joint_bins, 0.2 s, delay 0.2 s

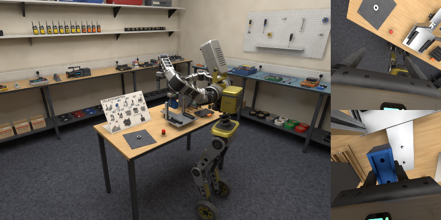R joints 94 22 -107 72 -82 77 -115, 534 -123 125, -1 0 -100, 30 95 0, 44. L joints 154 57 -121 101 -54 109 -139, 351 300 436, 0 0 -100, 0 -100 0, 110. Torso joints 433. Base. Camera -478 1480 874, 52 -76 -39, -82 -57 -1

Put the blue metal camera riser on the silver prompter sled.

128 126 128 126 127 129 128 78 128 128 128 128 128 128 128 255 128 128 128 128
